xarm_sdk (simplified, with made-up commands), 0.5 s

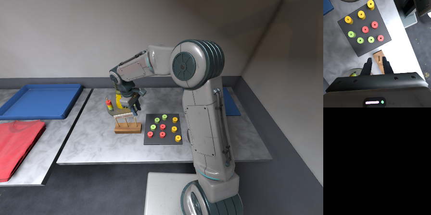R 442 302 187, -6 -18 -98, -94 33 0, 30. Base. Camera 2 154 715, 67 3 -75, 4 -100 0
arm.set_servo_cartesian([442.3, 301.8, 187.2, -179.9, -10.9, -109.2])
arm.set_gripper_position(233)
base.move(0.0, 0.0, 0.0)

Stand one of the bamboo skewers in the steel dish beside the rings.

arm.set_servo_cartesian([444.5, 322.4, 160.0, -179.9, -8.2, -109.7])
